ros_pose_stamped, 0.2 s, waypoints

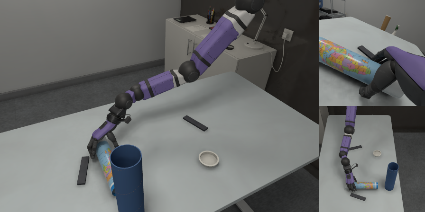R 673 11 36, 10 34 -94, 100 -1 10, 87, tips 15 -3 122, 21 98 121, 4 99 123, -12 97 120, -28 98 100. Base. Camera 801 747 807, -38 -71 -59, -89 46 1
pose: {position: {x: 0.6730, y: 0.0106, z: 0.0360}, orientation: {x: -0.694, y: -0.697, z: -0.156, w: 0.087}}
gripper: {position: 0.0866}
thumb: {thumb_x: 0.0150, thumb_y: -0.0031, thumb_z: 0.1223}
index: {index_x: 0.0212, index_y: 0.0983, index_z: 0.1206}
middle: {middle_x: 0.0040, middle_y: 0.0986, middle_z: 0.1228}
ring: {ring_x: -0.0124, ring_y: 0.0974, ring_z: 0.1196}
little: {little_x: -0.0284, little_y: 0.0980, little_z: 0.1004}
base: {forward: 0.0000, left: 0.0000, turn_left: 0.000}

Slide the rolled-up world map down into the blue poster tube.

pose: {position: {x: 0.6738, y: 0.0110, z: 0.0347}, orientation: {x: -0.694, y: -0.697, z: -0.157, w: 0.086}}
gripper: {position: 0.0826}
thumb: {thumb_x: 0.0150, thumb_y: -0.0012, thumb_z: 0.1214}
index: {index_x: 0.0212, index_y: 0.0977, index_z: 0.1208}
middle: {middle_x: 0.0040, middle_y: 0.0965, middle_z: 0.1229}
little: {little_x: -0.0284, little_y: 0.0956, little_z: 0.1016}
base: {forward: 0.0000, left: 0.0001, turn_left: 0.000}
